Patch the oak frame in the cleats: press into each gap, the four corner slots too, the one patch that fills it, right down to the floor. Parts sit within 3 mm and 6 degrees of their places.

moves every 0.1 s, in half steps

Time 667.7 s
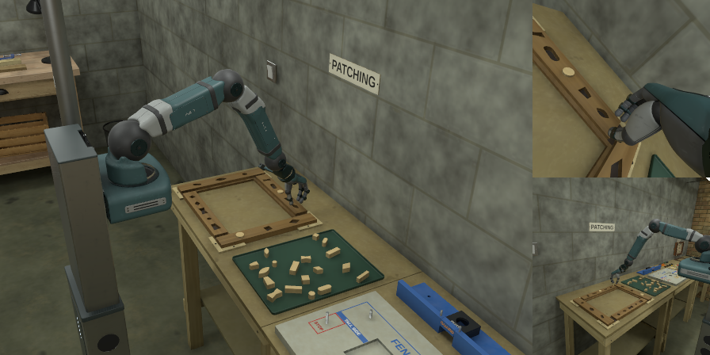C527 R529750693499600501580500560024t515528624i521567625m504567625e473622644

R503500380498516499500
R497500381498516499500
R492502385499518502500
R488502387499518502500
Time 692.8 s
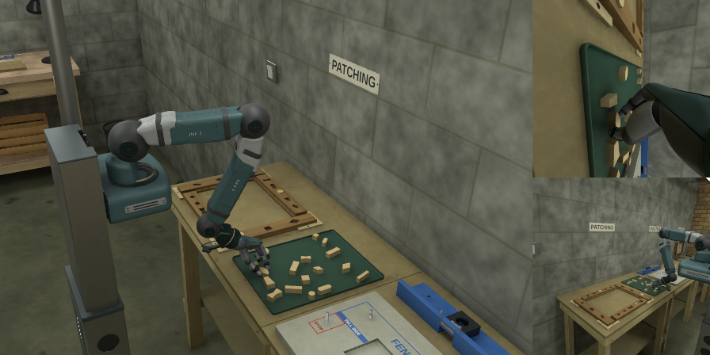C527 R500761604548577459564500576011t515528625i515565626m506544568e492636608

Rt500493500i500508499
Rt500496500i500504499m500500502
Rm500500502
Ri500499500m500500502
Rm500500502
Rm500500502
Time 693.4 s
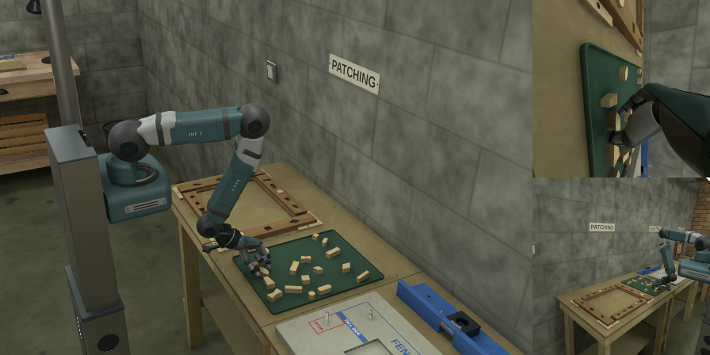C527 R500761604548577459564500576021t515522625i515572625m506544572e492636608

Rm500500502
R500494500
R500486500m500500501
R500470500503502502500m500500501
R500450500505506506500
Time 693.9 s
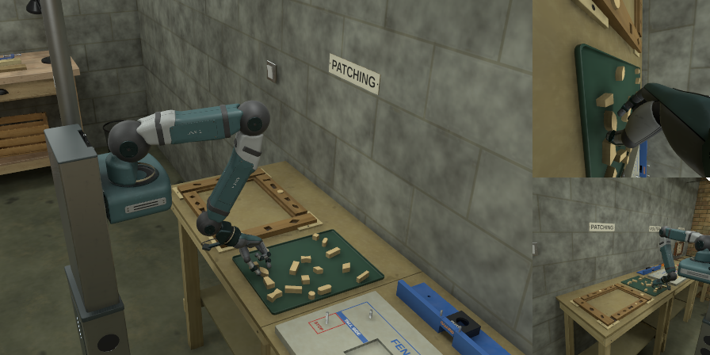C527 R500758604548578459565500576021t515522625i515572625m506544574e492633607

R504448498511512512500
R507466497519522518500
R507486497526530523500
R507494497527534524500
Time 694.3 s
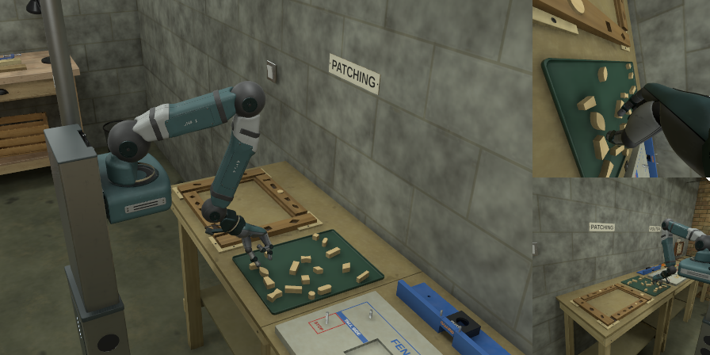C527 R500751604536586462573500568021t515522625i515572625m506544574e489618605

R507496497523530519500
R504498498516522511500
R501500498510514507500
R500500500
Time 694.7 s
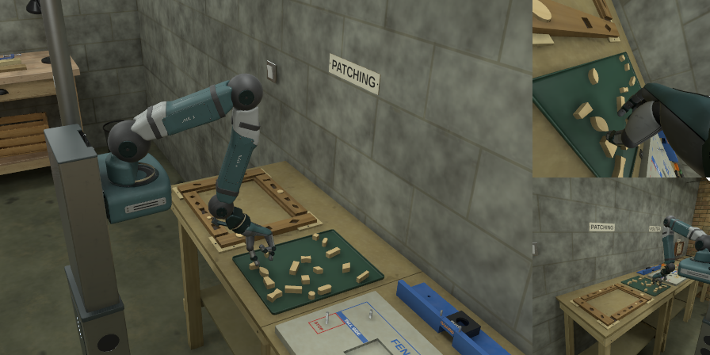C527 R500751604518594471585500553021t515522625i515572625m506544574e487614603

hold
hold
hold
hold
R503500500503506502500t500501500
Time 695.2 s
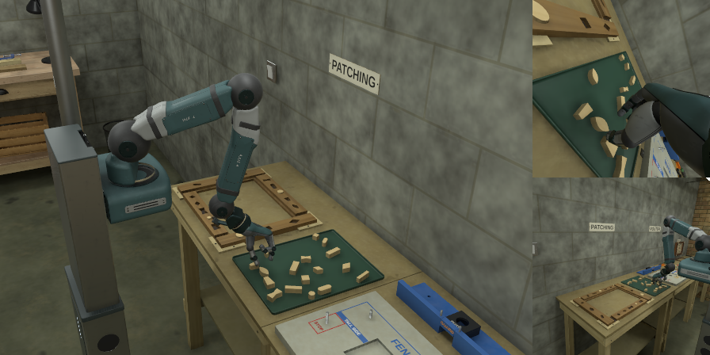C527 R500751604517594471585500552021t515522625i515572625m506544574e487613603

R503500500509512504500
R502500497516524509500
R503502495522530510500
R503512495519528508500
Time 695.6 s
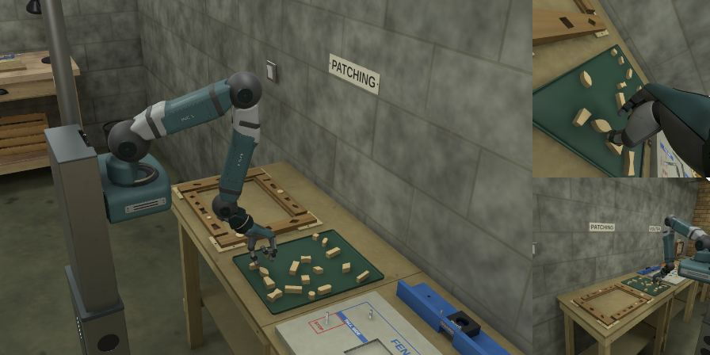C527 R500751604509597479592500539020t515523625i515572625m506544574e487612602

R502524497514522505500
R501534498508512503500
R501536498
R498530499
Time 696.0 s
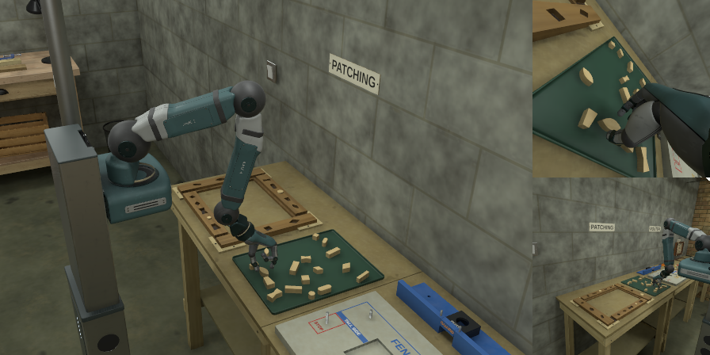C527 R501758604504599485596500530020t515523625i515572625m506544574e489618601

R500522500
hold
hold
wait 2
Rt500505500i500495500
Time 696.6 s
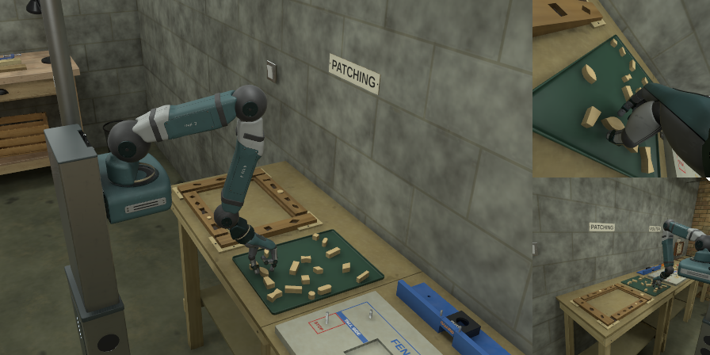C527 R501760604505599485595500530020t515523625i515572625m506544574e490621601

hold
Rt500505500i500495500
Rt500505500i500495500
Rt500504500i500495500
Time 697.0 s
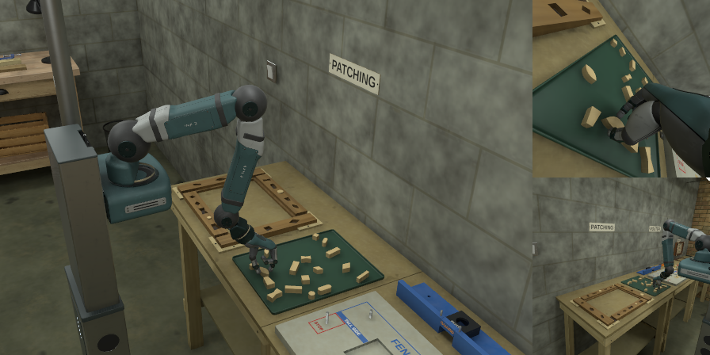C527 R501760604505599485595500530011t515528625i516566626m506544574e490621601

Rt500504500i500495500
Rt500501499i500498499
Rt500504499i500496499m500500498
Rm500500497
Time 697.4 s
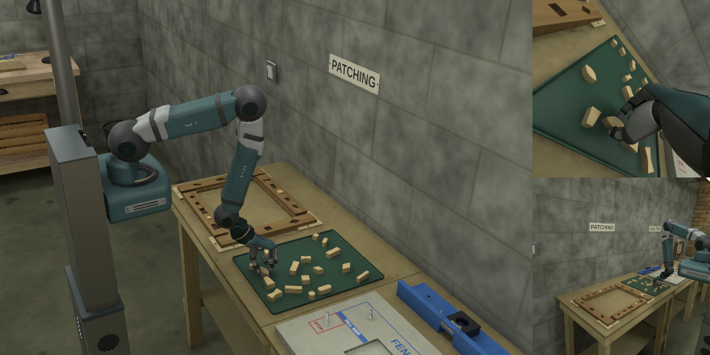C527 R501760604505599485595500530009t515529624i515564625m506544574e490621601

Rt500506499i500495499
Rt500505499m500500497
hold
Ri501495499m500500497
hold
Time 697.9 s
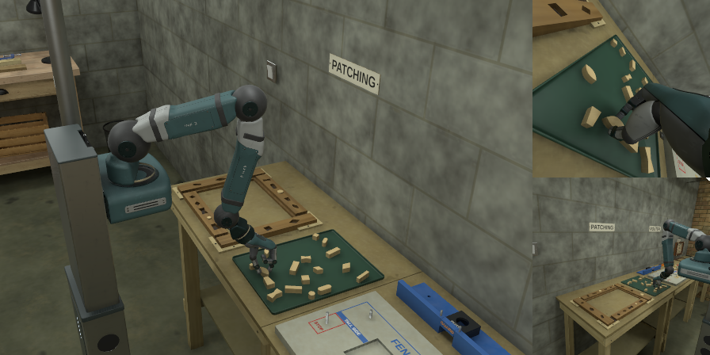C527 R501760604505599485595500530008t515530624i515564626m506544569e490621601

hold
R500502500498496499500
R499502502494490498500
R498502503488482496500
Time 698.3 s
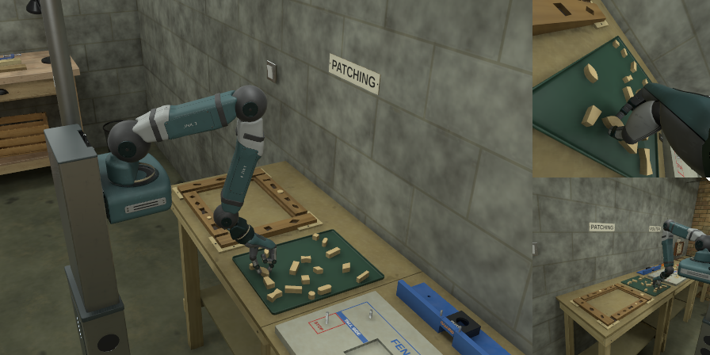C527 R501760604506598482594500534008t515530624i515563626m506544568e490621602

R496502502483474493500
R496502502480470491500
R495502504478468490500
R495504504478468487500
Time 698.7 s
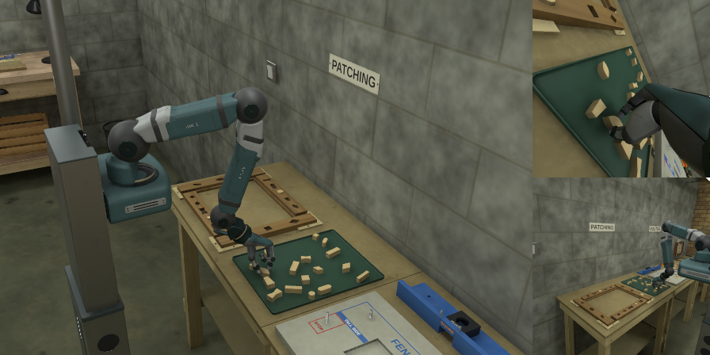C527 R500760604518594471585500553008t515530624i515563626m506544568e490623604

R495504504479472485500
R496502502484478489500
R497500500489486492500
R499494502493492495500
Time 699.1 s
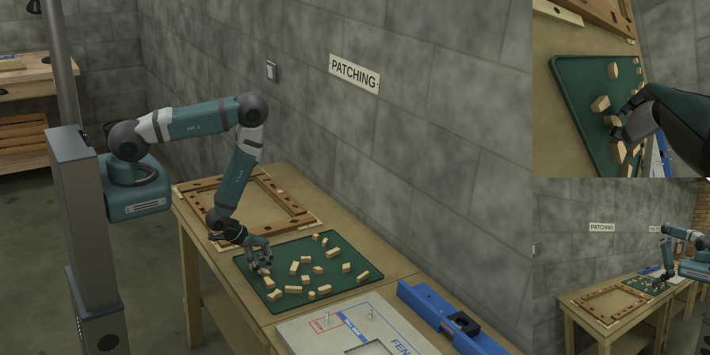C527 R500760604530589464576501564008t515530624i515563626m506544568e491627605

R499486502
R500476500
R501470498
R501478498
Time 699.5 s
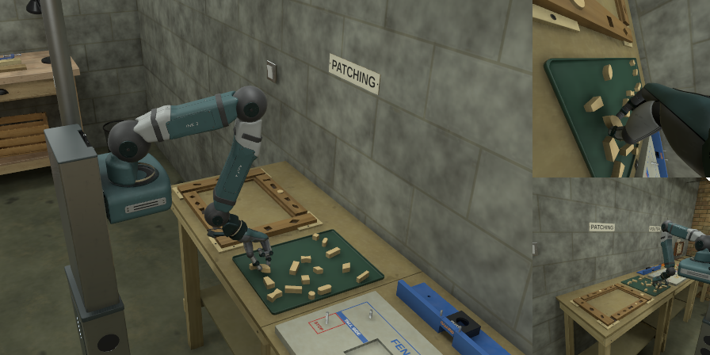C527 R500756604530588464576501565008t515530624i515563626m506544568e490623605

hold
hold
hold
R505484511500498500500
